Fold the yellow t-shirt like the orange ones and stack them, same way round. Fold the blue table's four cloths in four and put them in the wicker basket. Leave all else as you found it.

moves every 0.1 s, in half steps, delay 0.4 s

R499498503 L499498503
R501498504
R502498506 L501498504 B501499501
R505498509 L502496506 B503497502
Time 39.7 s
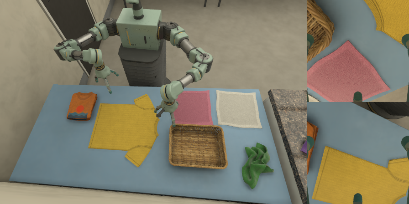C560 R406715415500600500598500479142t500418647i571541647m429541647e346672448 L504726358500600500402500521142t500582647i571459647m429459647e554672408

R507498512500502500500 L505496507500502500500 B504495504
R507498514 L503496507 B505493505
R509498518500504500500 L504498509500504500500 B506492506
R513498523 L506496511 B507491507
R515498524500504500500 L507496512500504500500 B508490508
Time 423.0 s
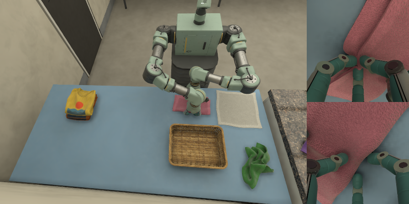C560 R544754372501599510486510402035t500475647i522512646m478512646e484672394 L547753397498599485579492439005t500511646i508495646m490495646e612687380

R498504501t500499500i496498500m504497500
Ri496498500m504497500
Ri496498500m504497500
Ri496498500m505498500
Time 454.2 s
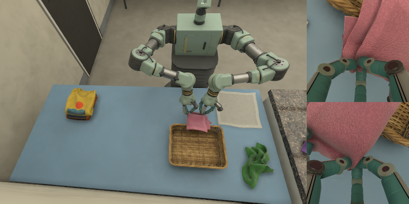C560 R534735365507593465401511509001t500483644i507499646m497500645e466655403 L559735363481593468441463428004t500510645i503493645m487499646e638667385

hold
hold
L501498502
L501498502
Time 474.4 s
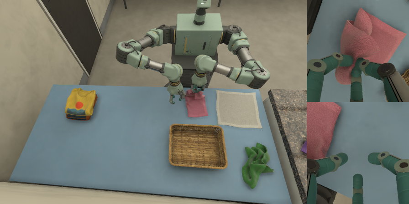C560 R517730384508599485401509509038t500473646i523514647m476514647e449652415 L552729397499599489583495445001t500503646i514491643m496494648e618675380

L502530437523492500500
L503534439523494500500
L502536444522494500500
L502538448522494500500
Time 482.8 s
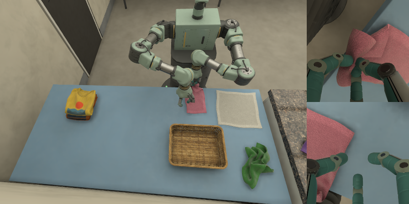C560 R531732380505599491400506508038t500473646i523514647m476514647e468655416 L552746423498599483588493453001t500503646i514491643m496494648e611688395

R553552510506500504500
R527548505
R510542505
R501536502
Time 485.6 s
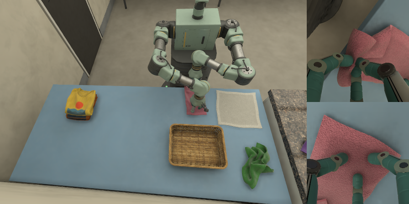C560 R551752378500600500400500509037t500473647i523513647m477513647e491669406 L553746421498598479588491452001t500503646i514491643m496494648e611687395

R496498467m500501500 L501508485
R496498467 L501508487494502500500
R497498469 L501506487494502500500
R496498472 L500506487
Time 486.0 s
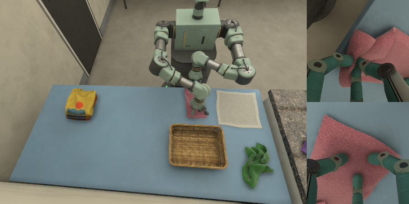C560 R550753373500600500400500509037t500473646i523513646m477513647e492670406 L553748418498597474587489451001t500503646i514491643m496494648e611686395

R498498477m501500500 L498506490496502500500
R497498482t500499501 L499504492496502500500
Rm502500500
hold
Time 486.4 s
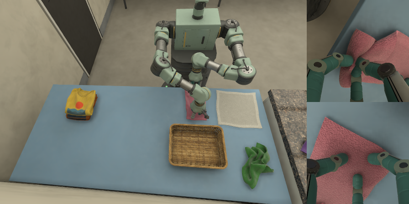C560 R550753367500600500400500509038t500474646i523513646m476514647e495671405 L553749415498596471586487451001t500503646i514491643m496494648e611686395

hold
hold
Rm502500499
L499498503
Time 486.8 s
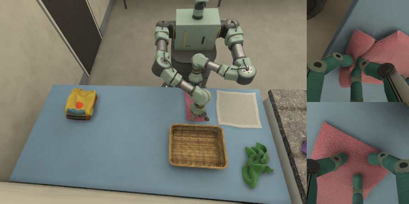C560 R549753364500600500400500509038t500473647i523513646m476514647e496672405 L553750414498595469586486450001t500503646i513491643m496494648e612686395

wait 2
R500498500t500500499 L499498503t500474480i472517479m533523465
L499498503503500501500t500492491i485510491m515512484
R499498498 Lt500515499i502500501m491498497
R499500498 Lt500522500i509495503m482492499
R499500496 L500496500503500501500t500523502i510493504m480489501
R499500496 L500496500504500500500t500514501i510494503m484490501
R500498494 Lt500504501i504498501m494496501
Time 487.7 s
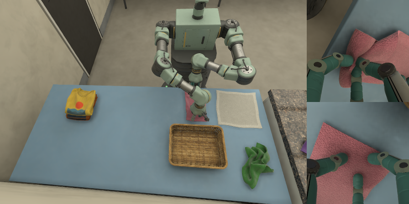C560 R549752364500600500400500509037t500473646i523513646m477514646e496672405 L553750414498595469586486450002t500504646i514492643m496495647e612686395

R499498492t500500501m500500501 L500496500504500500500t500499500i501500500
R498498490 L501498504506502500500t500495499i492505497m507504498
R498498488 L503498507510502498500t500487495i482510492m517510493
R498498484 L503498514515502499500t500482492i476514487m523513488
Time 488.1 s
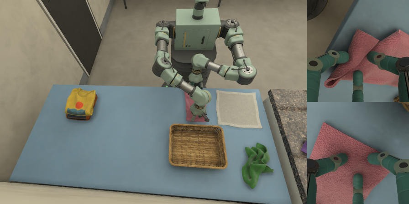C560 R549753363500600500400500509037t500473646i523513646m478514646e497672405 L553750414497596471586487450037t500527646i523487647m478487646e613686395

R498498484m499500500 L505496519516502498500t500504501i505497502m496498502
R499498485 L506494521516502498500t500510504i514492506m488493506
R498500490 L508490522516504498500t500514506i516489507m485490507
R500498494 L509480518515504499500t500505502i508495503m492495503
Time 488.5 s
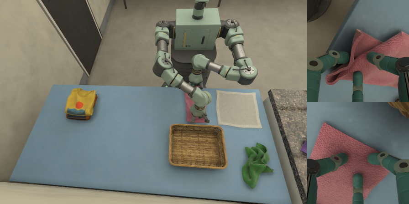C560 R549753361500600500400500509037t500473647i523513646m477513647e498672405 L553750414497596474585489449026t500522645i517490644m482489644e614687395

R499498496 L512470515515504499500i502499501m498499501
R499498498 L513460506510504498500t500499500i499501500m501500500
L513454500504504499500m502501499
L511452489499504498500
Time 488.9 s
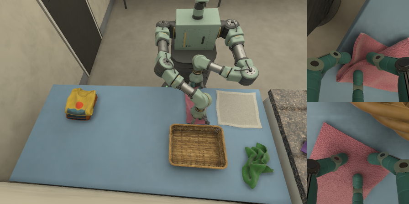C560 R549753359500600500400500509037t500473647i523513646m477513647e499673405 L554750417498598483585493447033t500525646i521488646m479488646e616689395

L509450484497504499500
L509450478
L508450476496502500500
L508454476496502500500
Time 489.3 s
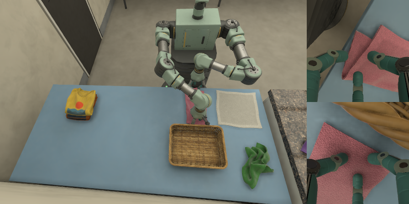C560 R549753358500600500400500509037t500473647i523513646m477513647e500674405 L555745419498599489583495445037t500526647i523487647m477487647e619686395

L505460479
L503472484
hold
R499500503
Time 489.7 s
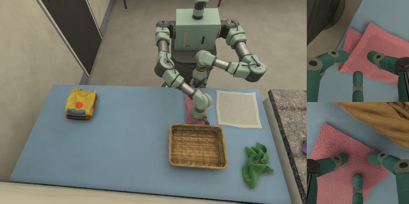C560 R549753358500600500400500509037t500473647i523513646m477513647e500674405 L557737415498599488582494443036t500526647i523487647m478487646e622680395

hold
Rt500499499
hold
R500498504 L499498503500502500500t500501500i500499500m499499500
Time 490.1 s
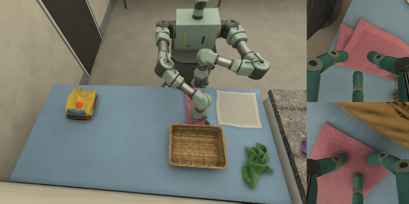C560 R549753358500600500400500509037t500473647i523513646m477513647e500674405 L558732412498599486582493443036t500526647i523487647m478487646e624676396

R500498506 L501498502
R499498509 L501498502502504499500
R499498509t500501500i496498499m504498499 L503498501502506499500
R498498511t500506498i491494496m510495496 L503498503502506499500
R499498513t500510497i486492494m514492494 L505498502502506499500
R500498513i489494495m511494495 L505496502502506499500
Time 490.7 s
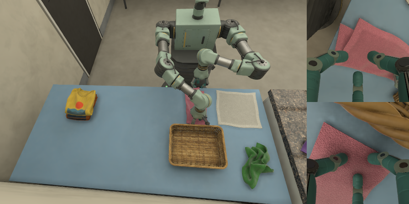C560 R549753358500600500400500509037t500473646i523513646m477513647e500674405 L558732412498599486581493442037t500527647i523487647m477487646e624676396

R500498513t500503500i496498499m503498499 L507496502502508499500
R500498513i501501502m498501502 L507496502502508499500
R500498513t500498502i503502503m496502503 L509498501504510499500
R500498513i503502503 L509498501503510497500
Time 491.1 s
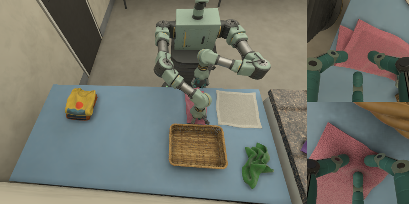C560 R549753359500600500400500509022t500478644i516509643m485509644e499673405 L559732412498599488580494440037t500527647i523486647m477486647e625676396

R500498511t500498501i503502502m497501502 L509498501503510497500
R500496511t500499501 L511498502504510499500
L513498501504512499500
R498490507500498500500t500499501i502501501m498501501 L516500503504516499500
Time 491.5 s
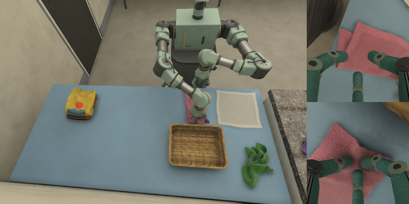C560 R549753361500600500400500509017t500480644i513507643m487508643e498673405 L560732412498599489577494436037t500527647i523486647m477486647e626676396

R500482506500494500500 L518500502504518499500
R500472506500492500500 L520502501506520498500
R502464506500492500500 L522502500506520498500
R501462504500488500500t500497500i505503501m494503501 L522504500506520498500
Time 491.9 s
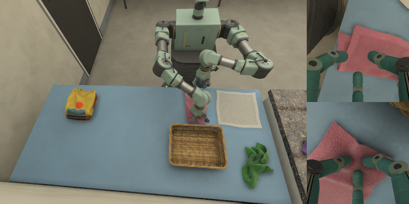C560 R549753362500600500400500509021t500479646i515509645m485509645e497672405 L561732412499600491574495433037t500527647i523486647m477486647e629675396

R503464503500482500500t500495500i507504501m493504501 L520504501506520498500
R510466503500470500500 L516506503506518498500
R520468501498460501500 L513506501504516499500
R528472500498452501500 L511506502504514499500
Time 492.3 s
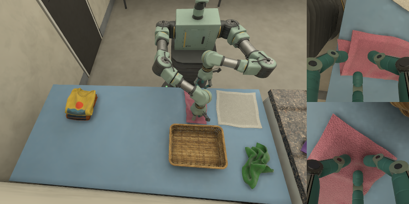C560 R549750363500600500400500506023t500478646i516510646m484509646e497670405 L565732412499600494566496425037t500527647i523486647m477486647e632675397

R536474499496450501500 L511506502504514499500
R538478499496448500500 L510506503504514499500
R537480497496450500500 L507506502504512500500
R533486498496452501500 L505506502503512501500
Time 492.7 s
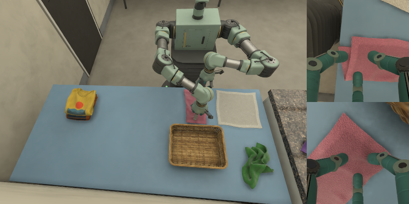C560 R551744363500600500400500492036t500474646i523513647m478513647e498667406 L568734412499600497557498418037t500527647i523486647m477486647e636675398

R529492498499454503500 L504506500503510501500
R525496499499458503500 L504508500501508502500
R521498499499462503500 L504508500501508502500
R517498500499464503500 L503510501499506503500
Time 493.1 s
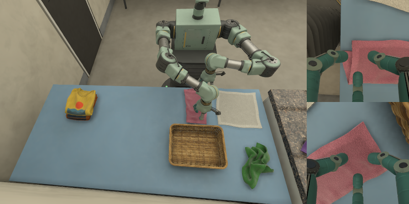C560 R557741362500600498406499465037t500473646i523513647m477513647e503665406 L569735412500600499551499414037t500527647i523486647m477486647e638676399

R515498501500466504500 L501510504499506503500
R513498501500468504500 L501510504
R513498501500470504500 L501510504501504502500
R511498500499474503500 L501510502501504502500
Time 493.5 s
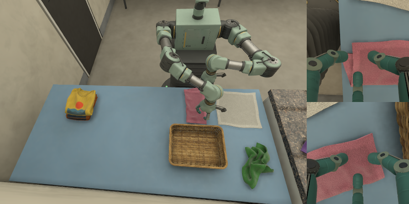C560 R561740361499600497418497443037t500473646i523513647m477513647e508665406 L570736411499600500547501412037t500527647i523486647m477486647e640677399

R508498499499476503500 L501508502501504502500
R507500502499478503500 L498508501499504503500
R505500502499480503500 L498506501
R503500503501486502500 L499504503
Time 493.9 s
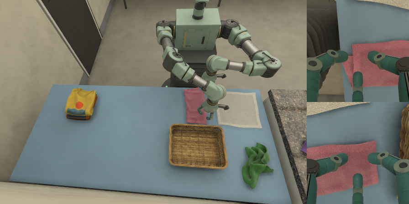C560 R564740361497600496429495429037t500473646i523513647m477513647e512665406 L571738411497600500544501410037t500527647i523486647m477486647e641679400

R501498502500492500500 L499502503500502500500
R499498503500496500500
hold
hold
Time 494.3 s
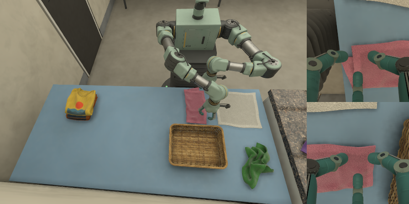C560 R565741360496600495439494421037t500473646i523513647m477513647e514665407 L571740411496600500542502409037t500527647i523486647m477486647e642680400

hold
hold
R497496503
hold
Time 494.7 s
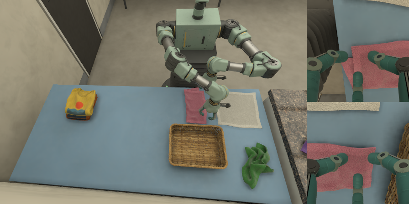C560 R566741360496600495442494419037t500473646i523513647m477513647e515665407 L571741411496600501541502409037t500527647i523486647m477486647e642680400

hold
R497496503
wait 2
R500504500 L497504497
R500512496 L498512490
R502522493 L498522484
R504528492 L497528482499498498500
R502530493 L496532484
R500534496 L496534489
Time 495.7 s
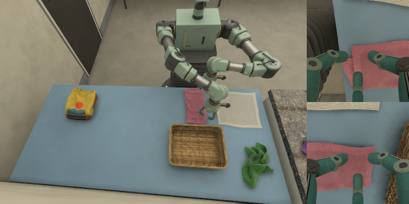C560 R566741360496600495442494419037t500473646i523513647m477513647e515665407 L571741411496600500541502409037t500527647i523486647m477486647e642680400

R497532499 L498534494
R498532501 L499532498
R499526503 L498528501
R499522503 L498520501
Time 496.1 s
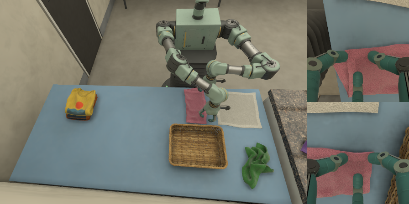C560 R566746359496600496442494419037t500473646i523513647m477513647e517669406 L571746408497600500542502409037t500527647i523486647m477486647e642683400

L499512503
hold
L499500503
hold
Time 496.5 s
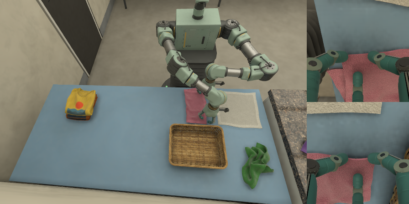C560 R566751358496600495442494419037t500473646i523513647m477513647e517673406 L571751407497600500542502409037t500527647i523486647m477486647e642686400

hold
R499500503 L499500503
R499502503 L499502503
R499504503 L499504503
R497506503 L499504503
R497506503 L498504501
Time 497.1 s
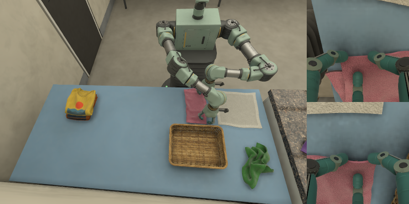C560 R566752358496600495442494419037t500473646i523513647m477513647e518674406 L571753407497600500542502409038t500527647i523486647m477486647e642688400

R497506503 L498506501
Rm499501500 L498506501
Rm499501501 L499506503
hold
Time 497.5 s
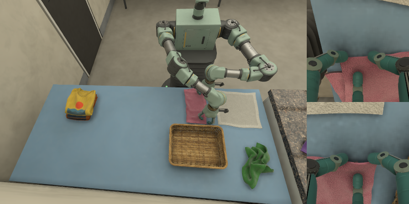C560 R566753358496600495442494419037t500473646i523513647m477513646e518675406 L571753407497600500542502409038t500527647i523486647m477486646e642688400

Rm498501501
Lm499500501
hold
Rm498502502
R499502503 Lm499500502
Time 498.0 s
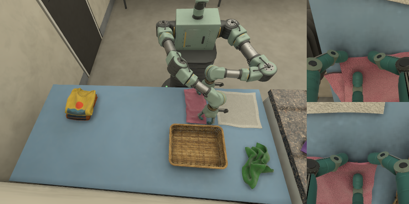C560 R566754358496600495442494419037t500473646i523513647m478513646e518675406 L571754407496600500542502409037t500527647i523486647m477486646e642689400

Rt500503501i496497500m501500502 Lt500495500i496503500m502502502
Rt500504501i495497500m503498501 Lt500494500i495503500m503502501
Rt500505500m504498500 Li495503500m504503500
Rt500506500i495497500m505498500 Lt500494500i495503500m505503500
Rt500506499i495497499m504498500 Lt500494500i495503500
R501502504499500498500t500506500i495497500m504498501 Li495503499m504502500
Rt500506500i495497500 L501502502t500494499i495503499m504502500
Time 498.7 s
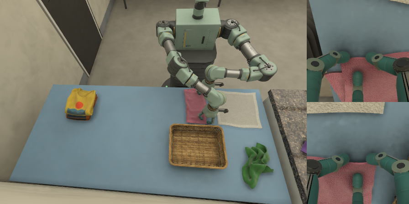C560 R566754358495600495442493419031t500476647i520511647m479512647e518675406 L570754407496600500542502409031t500522647i520488647m479487647e642689400

Rt500505500i495498500m499500500 Lt500494500i495503500
R499504503t500506500i495497500 Li496503500m503502501
Rt500506500i495497500 L501504502t500495500i496503500m503502501
R499502503t500506500i495497500 Lt500494500i495503500m503502501
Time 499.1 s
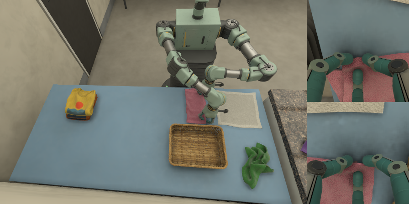C560 R566754358495600495442493419020t500483647i515508647m482510646e518675406 L570754407496600500542502409019t500516647i514492647m483490646e642689400

Rt500506499i494497499m498501501 Lt500494500i495503500m503502501
Rt500506499i494497499 Lt500494499i495503499m499500500
Rt500506499i494497499 L501502504t500493499i494504499
Rt500506500 Lt500497499i493504499
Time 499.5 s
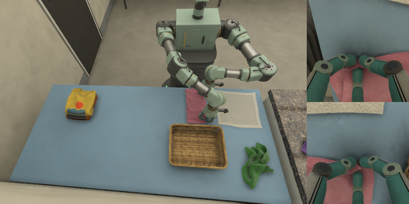C560 R566754358496600495442493419012t500489647i510505647m482511646e518675406 L570754407496600500542502409009t500510647i510495647m486492646e642689400

Rt500506499i494496499
R497504503t500508495i489493493m507495497 Lt500486492i483510488m514508493
Rt500521486i474483479m523486487 Lt500474483i471517473m528516480
R497502503t500530476i464477462m535480474 Lt500466474i463522459m537521468
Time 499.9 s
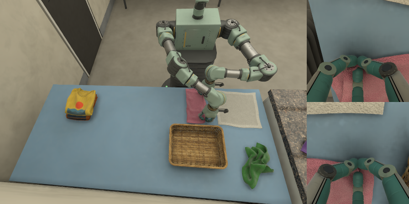C560 R566754358496600495442493419007t500494647i505504648m481511646e518675406 L571754407496600500542502409004t500506648i507496648m486492646e642689400

Rt500532475i463475459m533480473 L499502503
R499500503 Lt500468475
R499502503 L499504503
hold
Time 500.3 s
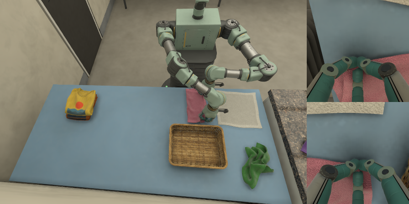C560 R566754358496600495442493419001t500496647i503506648m486508644e518675406 L571754407496600500542502409001t500504647i504496648m487492645e642689400

L499502503
hold
hold
L499504503
hold
R499504503
hold
hold
R499502503
hold
hold
hold
R499504503
hold
R499502503
hold
hold
L500502504
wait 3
R497492503 L499494503
R495482504 L497482503
R493468505 L493470505
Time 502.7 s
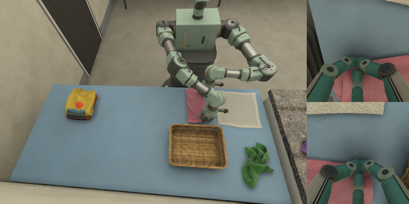C560 R566754358496600495442494419001t500497646i502506647m487509644e518675406 L571754407496600500542501409000t500504647i504495648m488492645e642689400

R489456506 L489458504
R486448507 L487448505
R481446507 L482446504
R479446506 L478444504
R474446505 L473446502
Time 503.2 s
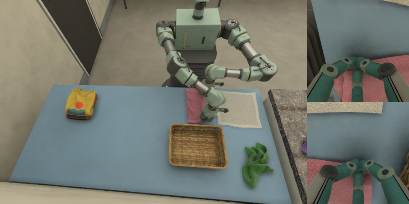C560 R566752358496600495442494419001t500497646i502506647m487508644e517674406 L570752407497600500542502409000t500504647i504495648m488492645e642688400

R471450507 L471450502
R469454507 L469456503
R469460507 L470462505
R472468506 L474468504
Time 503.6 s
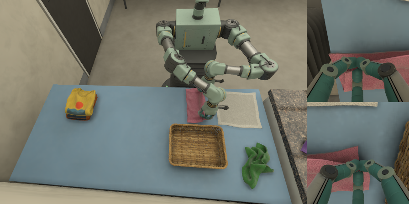C560 R564744359496600495442494419001t500497646i502506647m487508644e514668406 L568744408497600500542501409000t500504647i504495648m488492645e639683399

R481478505 L480478503
hold
hold
L499498503
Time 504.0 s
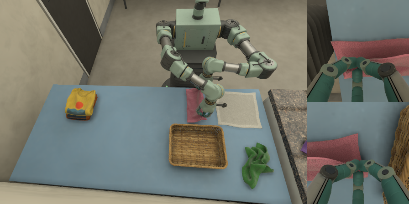C560 R559737359496600495442494419001t500497646i502506647m487508644e509662407 L563737408497600500542501409000t500504647i504495648m488492645e635678398

hold
hold
R488484502 L484486504
R477470502 L470472505
R467454502 L455454504
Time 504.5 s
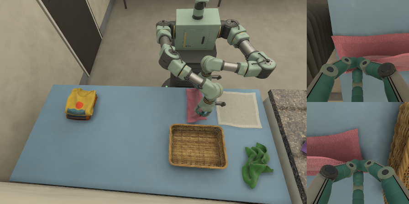C560 R557735360496600495442494419001t500497646i502506647m487508644e507660407 L562735408497600500542502409000t500504647i504495648m488492645e632677397

R459444505 L449444506
R453436507 L447436507
R452428508 L452428508
R449420511500504500500 L464422507500504500500
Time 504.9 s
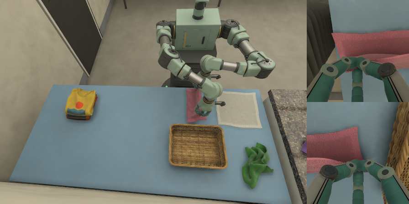C560 R556733359496600495442494419001t500497646i502506647m487508644e506659407 L559733408497600500542501409000t500504647i504495648m488492645e630676397

R449412513500510500500 L477412507500510500500
R449400517500520500500 L493402509500520500500
R448392522501528502500 L502392512501530502500
R448390526501536502500 L511390513500536500500
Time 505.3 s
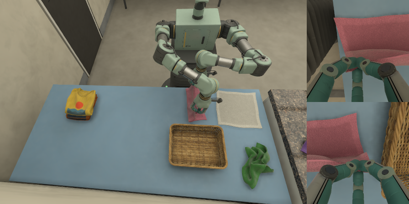C560 R549723360496600495442494419001t500497646i502506647m487508644e500653409 L551723409497600500542501409000t500504647i504495648m488492645e622669396

R451398529501540502500 L517396511500540500500
R452414531500544500500 L522412507500544500500
R454430532500548500500 L524428502500548500500
R456442536500550500500 L529442498500550500500
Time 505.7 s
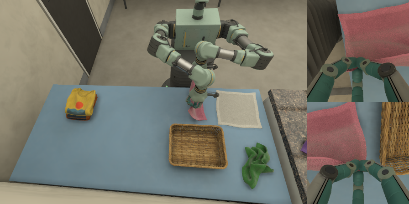C560 R540708362496600495434494425000t500497646i502506647m487509644e493643413 L550708410497600501532502405000t500504647i504495648m488492645e620659398

R459450539500552500500 L532450494500552500500
R461456544500552500500 L536458493500552500500
R464462548500554500500 L538464494500552500500
R468472551502554499500 L538472494500552500500
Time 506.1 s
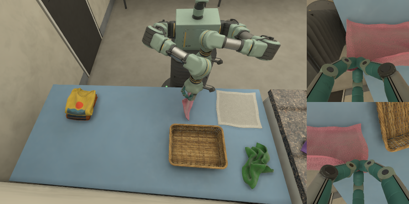C560 R533694367495600496418493443000t500497646i502506647m487509644e487634419 L553694411497600501508502400000t500504647i504495648m487492645e623648402

R471480554502554499500 L537480495500552500500
R476486556503552501500 L532486494500552500500
R478490562501550502500 L530490495500552500500
R482492566501550502500m531481474 L526492496500552500500
